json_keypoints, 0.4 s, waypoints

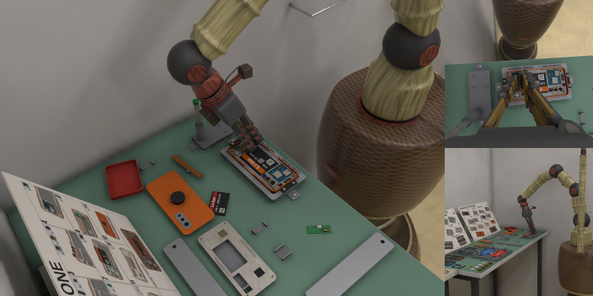R 468 -45 900, -45 6 -89, -6 99 10, 17. Base. Camera 843 512 1567, -33 -61 -72, -86 51 -4
{"arm": {"points": [521.4, -52.3, 1007.2, 469.2, -63.2, 898.1, 466.8, -26.1, 901.9]}, "base": [0.0, 0.0, 0.000]}

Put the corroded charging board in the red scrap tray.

{"arm": {"points": [530.3, -52.1, 1005.6, 474.2, -64.2, 898.6, 471.7, -27.1, 902.2]}, "base": [0.1, -0.2, 0.000]}
